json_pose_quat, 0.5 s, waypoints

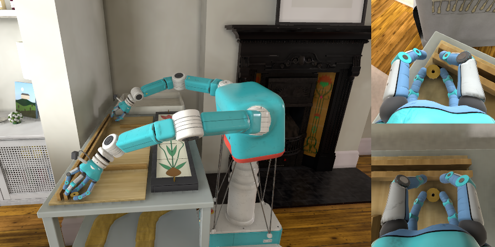R 776 -352 41, 71 3 -70, -48 -71 -52, 36, tips 0 -24 123, 25 0 123, 0 26 124, -26 0 124. L 765 426 41, 68 42 -61, 74 -38 56, 36, tips 0 24 123, 24 0 124, 0 -25 124, -26 0 124. Base. Camera 415 1134 562, -6 -93 -36, -100 7 0
{"right": {"position": [0.776, -0.352, 0.041], "rotation": [0.159, -0.855, 0.346, -0.352], "gripper": 0.036, "thumb": [0.000, -0.024, 0.123], "index": [0.025, 0.000, 0.123], "middle": [0.000, 0.026, 0.124], "ring": [-0.026, 0.000, 0.124]}, "left": {"position": [0.765, 0.426, 0.041], "rotation": [0.050, 0.705, 0.553, 0.441], "gripper": 0.036, "thumb": [0.000, 0.024, 0.123], "index": [0.024, 0.000, 0.124], "middle": [0.000, -0.025, 0.124], "ring": [-0.026, 0.000, 0.124]}, "base": [0.000, 0.000, 0.000]}

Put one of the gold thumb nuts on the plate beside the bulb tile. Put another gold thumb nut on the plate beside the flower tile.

{"right": {"position": [0.777, -0.351, 0.042], "rotation": [0.159, -0.856, 0.344, -0.353], "gripper": 0.014, "thumb": [0.000, -0.018, 0.120], "index": [0.013, 0.000, 0.118], "middle": [0.000, 0.012, 0.118], "ring": [-0.011, 0.000, 0.117]}, "left": {"position": [0.765, 0.425, 0.041], "rotation": [0.052, 0.702, 0.558, 0.440], "gripper": 0.013, "thumb": [0.000, 0.017, 0.120], "index": [0.012, 0.000, 0.118], "middle": [0.000, -0.011, 0.117], "ring": [-0.012, 0.000, 0.118]}, "base": [0.000, 0.000, 0.001]}
